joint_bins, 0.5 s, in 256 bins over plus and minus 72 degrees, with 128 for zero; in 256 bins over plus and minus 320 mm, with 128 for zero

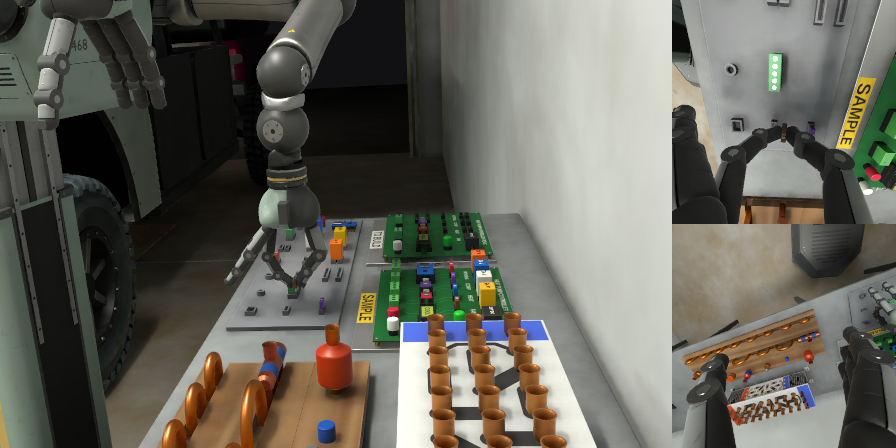R joints 161 58 -143 124 -84 32 51, 404 -361 374, 0 0 -100, 0 100 0, 126, tips 0 -75 145, 23 74 147, 0 74 147, -23 74 147. L joints 87 7 -111 96 -69 -5 13, 445 -13 60, 0 0 -100, 97 26 0, 0, tips 0 9 144, 23 -97 134, 0 -8 146, -23 -97 134. Torso joints 759. Base. Camera 928 -999 448, -37 89 -27, 93 37 -6

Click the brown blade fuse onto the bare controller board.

128 129 128 128 128 128 128 255 128 128 128 128 128 128 128 128 128 128 128 128 134 158 122 128 133 138 99 0 128 127 128 128 132 131 128 128 128 128 131 130 128 128 128 128
